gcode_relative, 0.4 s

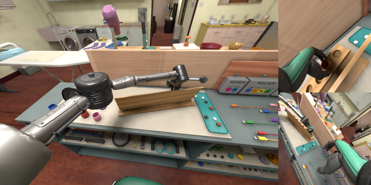R 406 -450 435, 0 0 -100, 82 57 0, 69, tips 15 4 124, 24 87 125, 6 89 125, -10 40 66, -22 39 60. L 627 -99 57, 2 -1 -100, -100 4 -2, 36, tips 14 -21 124, 24 -71 126, 6 -72 125, -10 -42 56, -22 -42 51. Base. Head 12 34. Camera 159 17 463, 71 17 -68, 20 -98 -3

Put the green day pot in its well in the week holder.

T1 G91 G1 X40.5 Y34.0 Z-73.4 A0.0 B0.0 C-11.8 S55.0
T1 M100 (thumb) 0.0 6.0 0.0
T1 M100 (index) 0.0 -4.7 -0.2
T1 M100 (middle) 0.0 -2.1 0.0
T1 M100 (ring) 0.0 0.8 -1.7
T1 M100 (little) 0.4 0.9 -1.8
T2 G91 G1 X-2.4 Y16.8 Z27.5 A0.0 B0.0 C0.0 S46.3
T2 M100 (thumb) 0.8 5.4 0.1
T2 M100 (index) -0.1 -4.7 0.0
T2 M100 (middle) 0.0 -3.7 -0.1
T2 M100 (ring) 0.1 1.4 6.5
T2 M100 (little) -0.6 0.4 3.9
